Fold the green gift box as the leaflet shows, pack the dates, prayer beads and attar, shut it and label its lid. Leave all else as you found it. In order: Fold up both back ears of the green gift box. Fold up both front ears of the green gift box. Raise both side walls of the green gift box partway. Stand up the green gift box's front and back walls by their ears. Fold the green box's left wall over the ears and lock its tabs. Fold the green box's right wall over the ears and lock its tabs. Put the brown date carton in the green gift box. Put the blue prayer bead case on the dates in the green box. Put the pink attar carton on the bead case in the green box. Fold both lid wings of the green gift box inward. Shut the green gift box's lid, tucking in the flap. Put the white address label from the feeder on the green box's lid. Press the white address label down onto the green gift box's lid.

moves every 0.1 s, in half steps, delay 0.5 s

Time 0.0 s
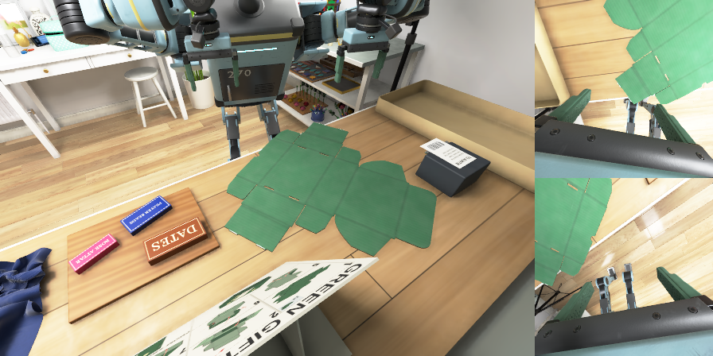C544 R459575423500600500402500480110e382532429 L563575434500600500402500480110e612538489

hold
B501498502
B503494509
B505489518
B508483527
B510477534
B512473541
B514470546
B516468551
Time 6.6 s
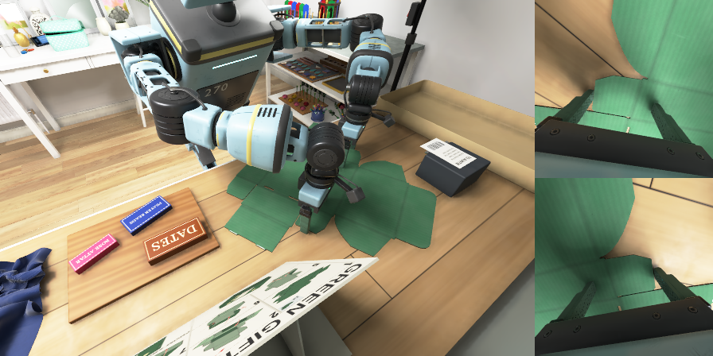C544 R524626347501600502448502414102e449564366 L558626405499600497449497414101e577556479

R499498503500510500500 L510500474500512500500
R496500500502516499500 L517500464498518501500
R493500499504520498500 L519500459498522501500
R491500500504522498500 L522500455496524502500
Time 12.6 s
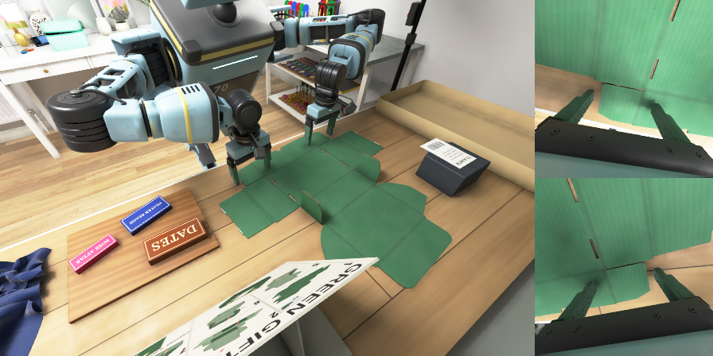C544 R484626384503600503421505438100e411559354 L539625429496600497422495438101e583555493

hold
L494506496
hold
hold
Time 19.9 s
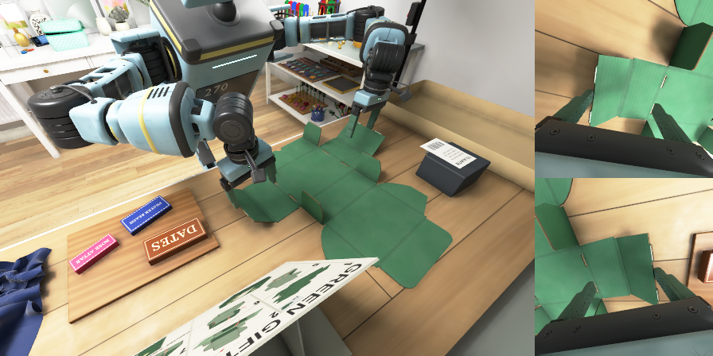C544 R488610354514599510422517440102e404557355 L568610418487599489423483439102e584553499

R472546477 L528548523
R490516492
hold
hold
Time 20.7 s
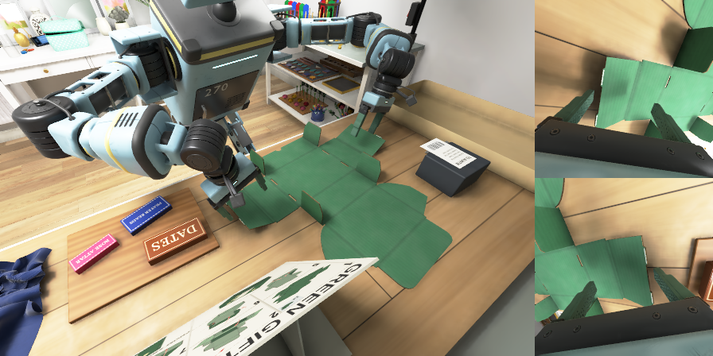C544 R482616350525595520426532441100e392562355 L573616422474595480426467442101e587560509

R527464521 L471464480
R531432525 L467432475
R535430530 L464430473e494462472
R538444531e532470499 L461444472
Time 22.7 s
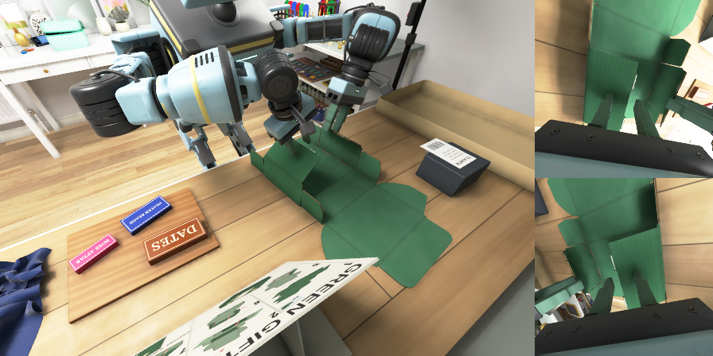C544 R518596378530592524427538443035e424552357 L538596395470592477427462443036e578549482

R452472467492516512500 L553462540506500489500
R466470487497530508506 L534456526498500496500
R471470500500536504500 L501476497494498501500
R472474506499536503506 L472504471494498501497
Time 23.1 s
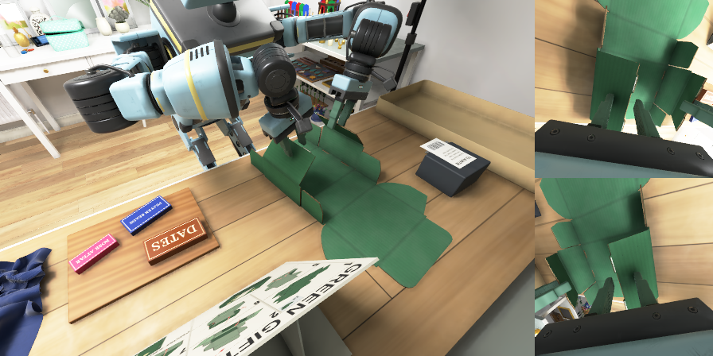C544 R511593373524596518424530442036e422550357 L545593400477596482425471441036e578547483

R473486514500536504500e475478503 L458522460494498501500e488504468
R477496528502538504506e480480505 L454528457492498501495e489502470
R481502537501538502500 L456530461492498501500
R484508538499536503506 L457530462494500501494
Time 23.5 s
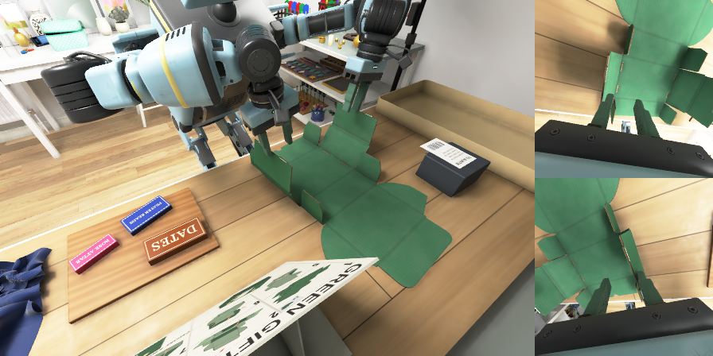C544 R501587367517598510414520453047e416545357 L554585407483597484423477440036e579542490

R485510535500536504500 L459534462494500501500
R486510537502538504506 L462542464492498501494
R486510537501538502500 L465548470492498501500
R486510537501536502506 L466548474492498501495
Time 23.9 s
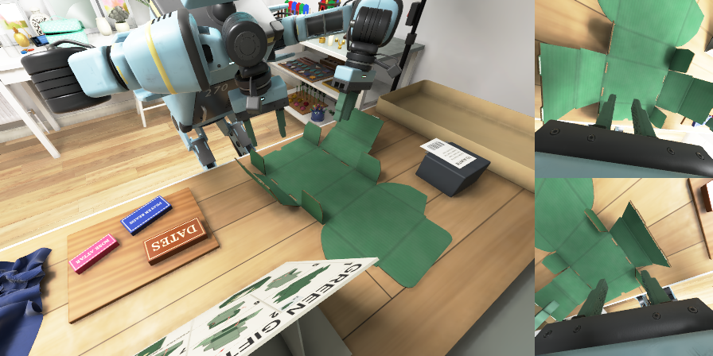C544 R496584371518598506404518479059e411541357 L545590399483596479424473440028e577542484

R486512537502536504500e505482506 L466550474492498501500
R487516534502538504505 L469550475494498501497
R490522531502538504500 L467552475494498501500
R491530524502538504506 L468550473492498501493
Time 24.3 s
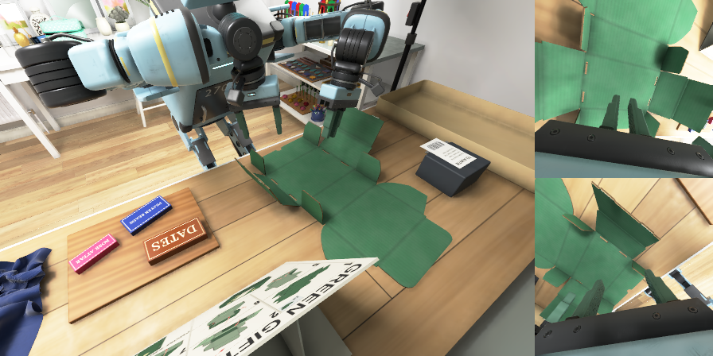C544 R493586380516599501402516507071e409539358 L536598391483595474425470441016e575546477

R494534516499536503500 L472542477492500501500
R498538510499536503506 L479532483494498501500
R500540504501538502500 L490516492496498500500
R500540500501538502506
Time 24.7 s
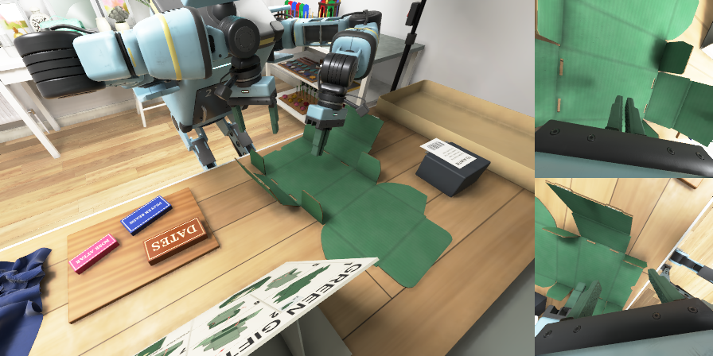C544 R490589388514599497407514534082e410536359 L529609385482593469426466442007e572552471

R500534500502536504500e516500502 L500500500
R500526500502534504500
R500514500500522500500
hold
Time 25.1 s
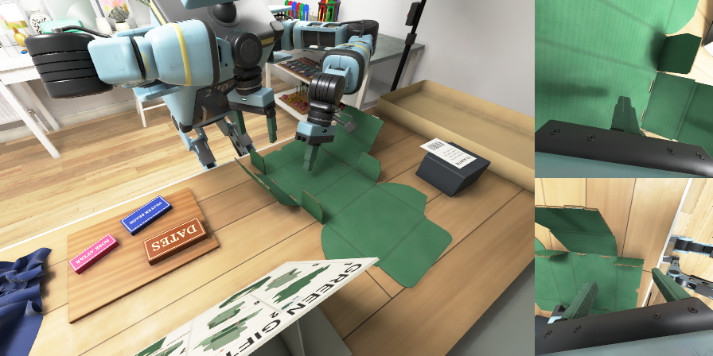C544 R489597391510599494420512559094e414536359 L523618381482592464427463443000e570557467

R500500500500500500500
hold
R500506500 L500504500
R500544500 L501526502
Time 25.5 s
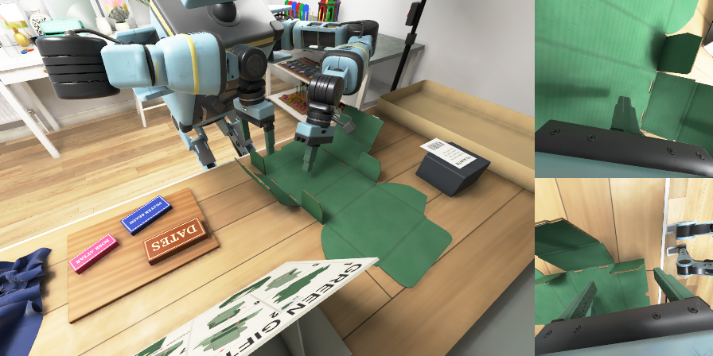C544 R488604391506599492438510578100e417537359 L523618381482591463427463443000e570557467

R500578500 L501548502e498516496
R507564492 L503548501
R514524483 L500534500
R515490480 L500524500
R516468477 L500524500
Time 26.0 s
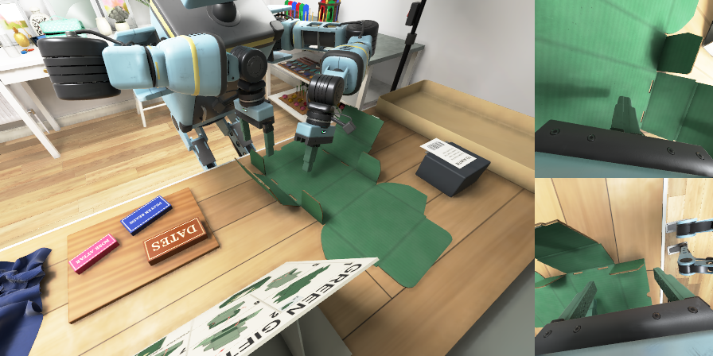C544 R488605391507599492439510579100e417537359 L523618381482591463427463443000e570557467

R522460470
R527462464
R532468459
R534474454e512484508
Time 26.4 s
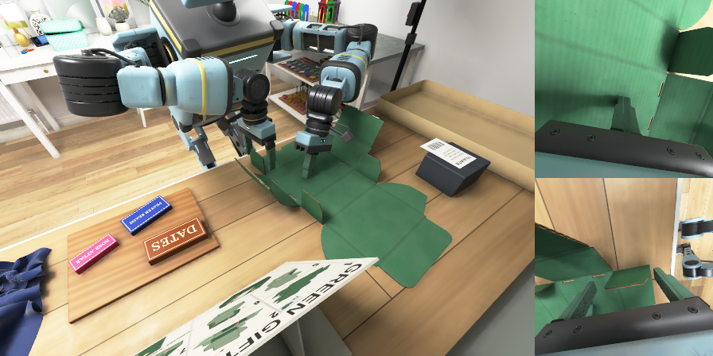C544 R490616389506599492439510578100e420544358 L523625381482591463427462443000e570560467

R537482450e514488507
R539490450e520500504
R539500450
R539508450
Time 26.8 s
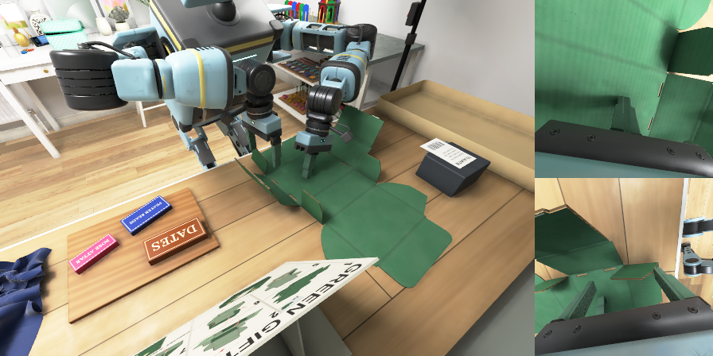C544 R493608385506600493439509579101e420541359 L523625381482591462427462443000e570560467

R538518452
R533522457
R521518473
R508504488500500500503
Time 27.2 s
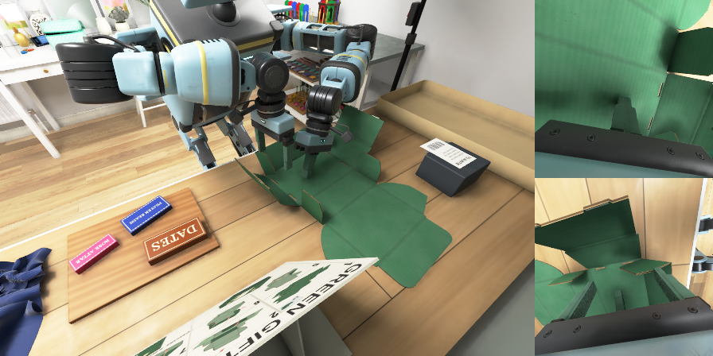C544 R500604375506600493439509579100e423540360 L523625381482591462427462443000e570560467

R502474495503498501500
R506448493506498504503
R525458469507500506500
R544484443508500507500
